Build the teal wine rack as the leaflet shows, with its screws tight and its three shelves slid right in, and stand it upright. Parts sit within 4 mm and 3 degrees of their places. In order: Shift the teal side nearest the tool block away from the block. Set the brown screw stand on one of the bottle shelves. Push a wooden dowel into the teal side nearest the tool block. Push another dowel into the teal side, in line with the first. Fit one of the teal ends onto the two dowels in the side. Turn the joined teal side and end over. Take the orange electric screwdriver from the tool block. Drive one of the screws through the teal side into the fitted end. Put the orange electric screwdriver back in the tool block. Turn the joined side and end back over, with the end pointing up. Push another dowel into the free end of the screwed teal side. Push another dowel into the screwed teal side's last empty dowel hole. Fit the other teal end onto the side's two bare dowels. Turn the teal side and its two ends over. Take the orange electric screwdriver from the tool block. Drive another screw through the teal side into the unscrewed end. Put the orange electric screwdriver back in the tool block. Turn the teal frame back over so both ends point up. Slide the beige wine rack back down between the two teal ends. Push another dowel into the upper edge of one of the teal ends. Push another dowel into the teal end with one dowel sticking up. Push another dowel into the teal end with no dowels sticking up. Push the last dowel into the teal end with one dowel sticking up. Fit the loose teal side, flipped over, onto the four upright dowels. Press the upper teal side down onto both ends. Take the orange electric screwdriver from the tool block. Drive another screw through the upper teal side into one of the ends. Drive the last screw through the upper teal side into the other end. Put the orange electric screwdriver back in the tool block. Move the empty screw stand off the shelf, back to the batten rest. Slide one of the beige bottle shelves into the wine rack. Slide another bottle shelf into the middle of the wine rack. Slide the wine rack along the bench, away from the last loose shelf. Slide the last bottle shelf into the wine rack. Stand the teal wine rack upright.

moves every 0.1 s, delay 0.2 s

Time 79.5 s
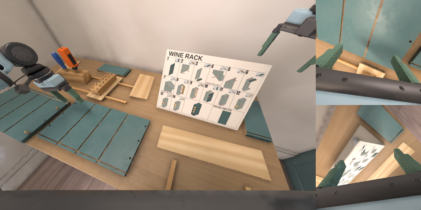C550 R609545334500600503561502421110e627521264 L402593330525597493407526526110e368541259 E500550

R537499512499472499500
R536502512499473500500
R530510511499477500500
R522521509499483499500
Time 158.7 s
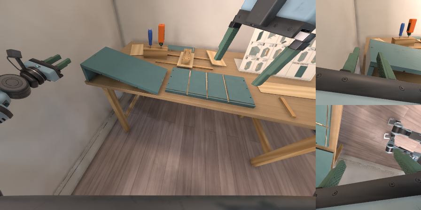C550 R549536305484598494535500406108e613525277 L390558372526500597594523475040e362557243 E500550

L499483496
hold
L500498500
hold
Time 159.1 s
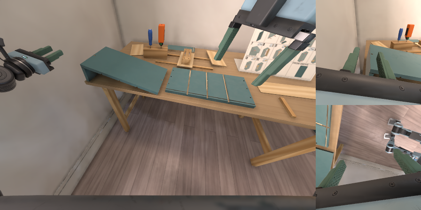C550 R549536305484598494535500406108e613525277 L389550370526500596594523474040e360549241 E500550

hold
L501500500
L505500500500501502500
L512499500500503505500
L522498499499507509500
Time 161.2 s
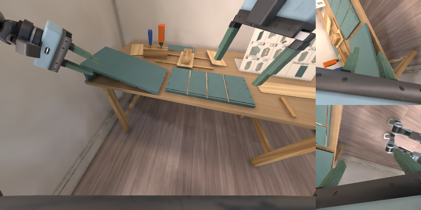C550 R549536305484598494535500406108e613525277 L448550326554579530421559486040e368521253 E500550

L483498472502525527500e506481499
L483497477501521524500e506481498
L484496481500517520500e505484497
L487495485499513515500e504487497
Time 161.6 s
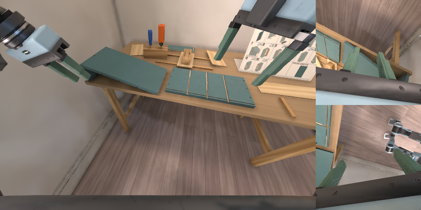C550 R549536306484598494535500406108e613526277 L441550313526595519405521524040e370513252 E500550

L490496489499509511500
L494498494499505507500
L497499498500502503500
hold
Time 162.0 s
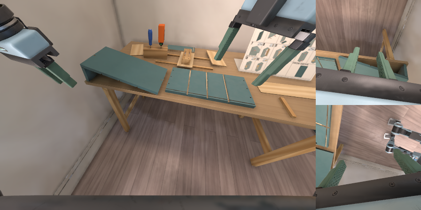C550 R549536305484598494535500406108e613525277 L436548307508598516409501541040e372509251 E500550

L500500500500500500500
hold
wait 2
R500499500 L500499500
R500494499501500500500e501493498 L500494499e499506505
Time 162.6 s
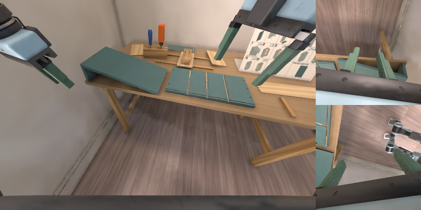C550 R549536305484598494535500406108e613525277 L436548307507598516409500542040e372509251 E500550

R500487499e500486497 L500487499e498508509
R500480499e499480497 L500481500e499504510
R500476500e497478498 L500476500e501499510
R500473500e497475498 L500473500e502495509
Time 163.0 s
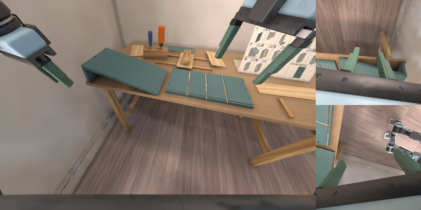C550 R549535306484598495535501406108e613525278 L436547308507598516409500542040e371515255 E500550

R500474500e498475497 L500474500e503491507
R500477500e499477497 L500477500e502490505
R500479500e499478497 L500479500501500500500e502489503
R500481500e499480497 L500481500e501489502
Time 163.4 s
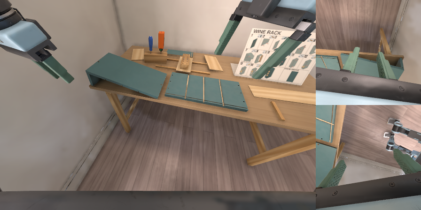C550 R549533309484598495535501406108e612524279 L436546310507598516409500542040e373521261 E500550

R500480500501500500500e499480497 L500480500e503489504
R500479500e499479497 L500480500e503488504
R500479500e499478497 L501479500e504487504
R500478500e498477497 L500478500e504487504
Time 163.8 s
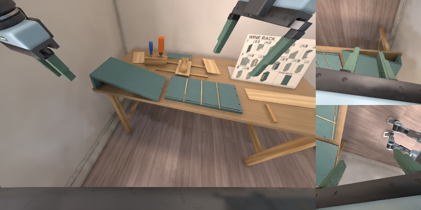C550 R549533311484599495535501406108e611524281 L436546313507598517409500542040e374525265 E500550

R500480501e499478496 L500480500e504488504
R500486501499500500500e500481496 L500486500499500500500e504492503
R500493501e500488497 L500493501e504500504
R500499501 L500499501e504507505
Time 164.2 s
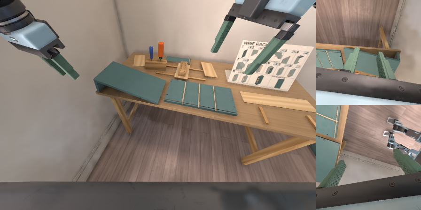C550 R549536315484599495535501406108e611525283 L436548317507598517409500542040e375531270 E500550

Le502506503
L500500500
hold
hold
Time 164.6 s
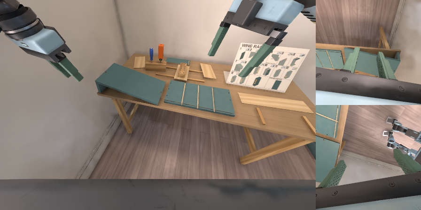C550 R549538317484598494535500406108e611526283 L436551318507598516409500542040e376535272 E500550

B501500500
B506498498
B515496495
B524493491
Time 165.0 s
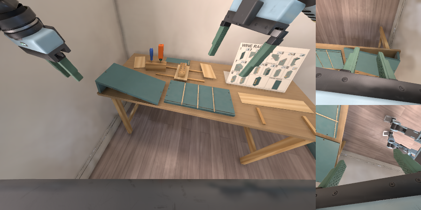C550 R549538316484599495535501406108e611526284 L436550318508598516409500542040e376535273 E500550

B532490488
L501501503499500500500 B540488486
B546486484
B552484481
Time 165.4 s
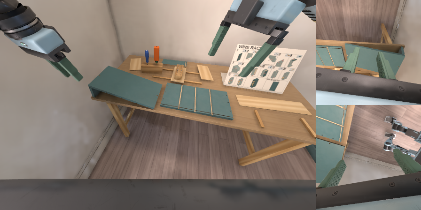C550 R549538316484599495535501406108e611526284 L436550318508598516409500542040e376535272 E500550

B557482479
B562481478
B565480477
B567479476
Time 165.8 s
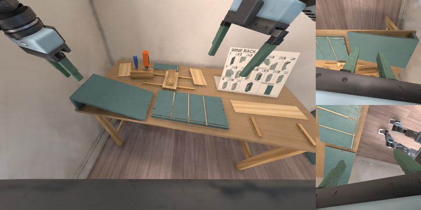C550 R549538316484599495535501406108e611526283 L436550318508598516409500542040e376535272 E500550

B567479476
B567479476
B566479476
R500500500 B563480477
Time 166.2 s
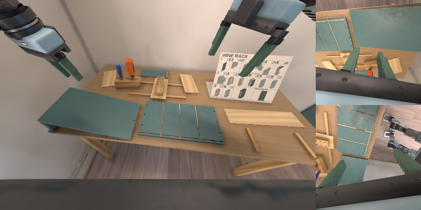C550 R549538316484598494535500406108e611526283 L436550318508598516409500542040e376535272 E500550

B559482479
B555483481
B549485482
B543487484
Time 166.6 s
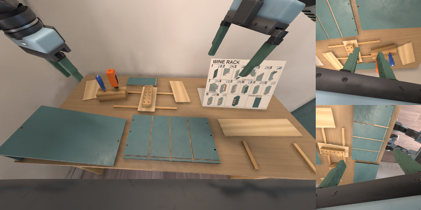C550 R549538316484598494535500406108e611526283 L436550318507598516409500542040e376535272 E500550

B536489487
B528492491
B519495493
B510497496
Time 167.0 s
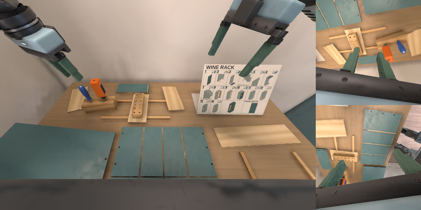C550 R548538316483598494535500406108e611526283 L436550318507599515409500542040e376535271 E500550

R499499497500500500500
hold
hold
hold
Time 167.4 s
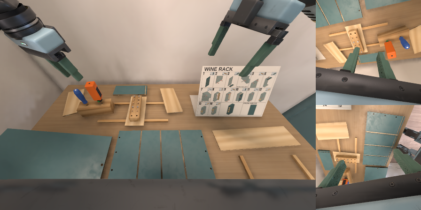C550 R549538316483598494535500406108e611526283 L436550318507598516409500542040e376535272 E500550

L500500501
hold
hold
hold
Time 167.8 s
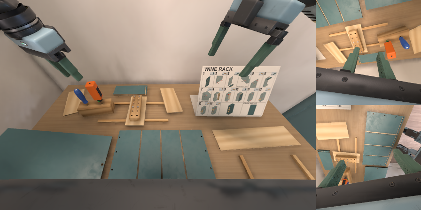C550 R549538316483598494535500406108e611526283 L436550318508598516409500542040e376535272 E500550

hold
L500500500500500500519
L500500500
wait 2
L500500501500500500505
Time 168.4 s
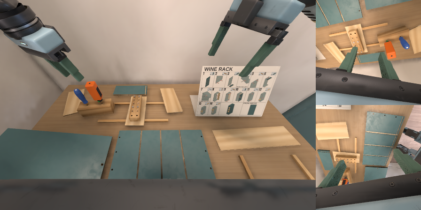C550 R549538316483598494535500406108e611526283 L436550318508598516409500542059e376535272 E500550

L498503504499498500500e498498498
L495508509498496500500e497495496
L488515518497491500500e497491495
L482522528496487500500e499496498
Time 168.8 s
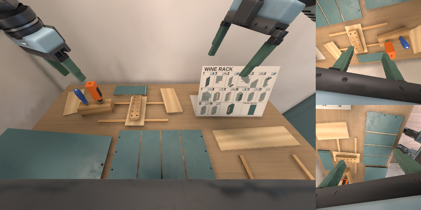C550 R549538316483598494535500406108e611526283 L435551319507599515408501540064e376534271 E500550

L478529534495484500500
L477530537495483500500
L476531537495482501500
L477530537495482502500
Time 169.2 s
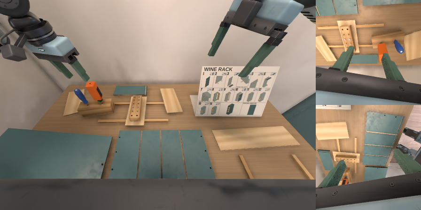C550 R549538317483598494535500406108e611526283 L427562331505599509402503521064e377535273 E500550

L478530536495483502500
L479528535496484502500
L484522527498487502500
L490513517499491501500
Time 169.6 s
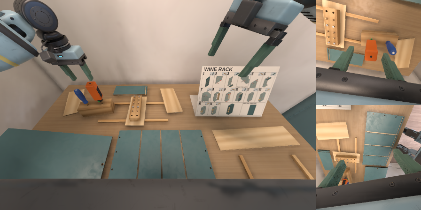C550 R549538317484598494535500406108e611526283 L418574347501600502400501495064e384539280 E500550

L495506508
hold
hold
hold
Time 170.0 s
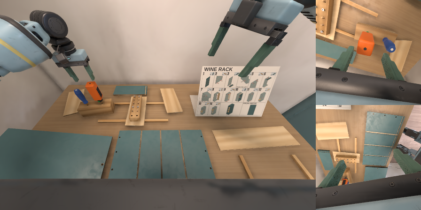C550 R549538317483598494535500406108e611526283 L414580353500600500401500484064e387540283 E500550

L502505501500501500500
L504512502500503500500
L505522502500504500500e501507502
L504528502500504500500e500508501
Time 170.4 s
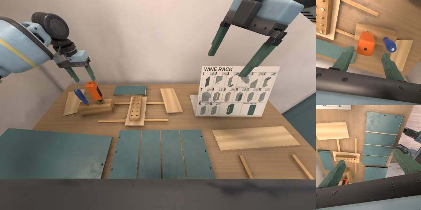C550 R549538317483598494535500406108e611526283 L415582354500600500401500486064e387541283 E500550

L502530502
L501529501
L500528500
L500525500
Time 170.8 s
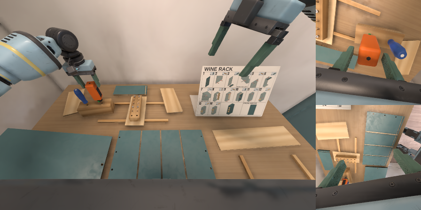C550 R549538316483598494535500406108e611526283 L416594354500600500400500490064e387546283 E500550

L500519500
L500513500
hold
hold
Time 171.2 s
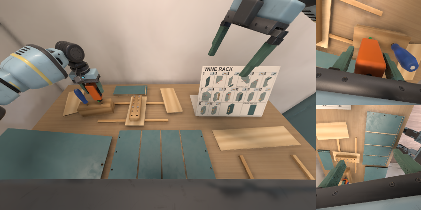C550 R549538316483598494535500406108e611526283 L416603354500600500401500490064e387550282 E500550

hold
L500500500500500500460
L500500500500500500460
L500500500500500500460
L500500500500500500460
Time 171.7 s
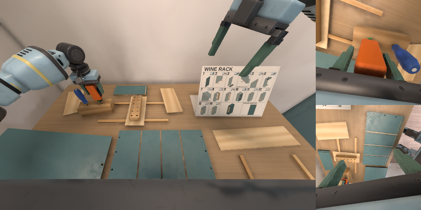C550 R549538316483598494535500406108e611526283 L416603354500600500401500490055e387550282 E500550

L501500500500500500490
L501500500500500500490
L500500500500500500490
hold
hold
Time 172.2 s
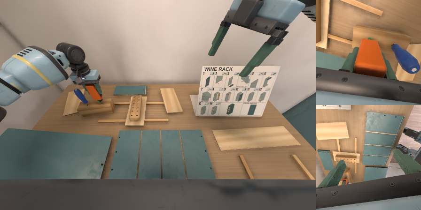C550 R549538316483598494535500406108e611526283 L416603354500600500401500490042e387550282 E500550

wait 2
L501496500
L501490500
L500479500
L500471500
L500465500
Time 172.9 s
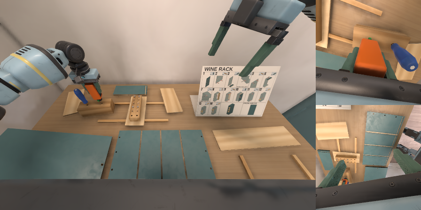C550 R549538316483598494535500406108e611526283 L416599354500600500401500490042e387548282 E500550

L501465500
L501466500e502482501
L500470500
L500477500
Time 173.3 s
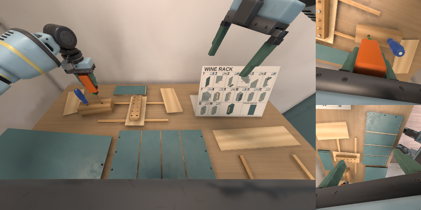C550 R549538316483598494535500406108e611526283 L416585354500600500401500490042e388542283 E500550

L500486499
L500492500
hold
hold
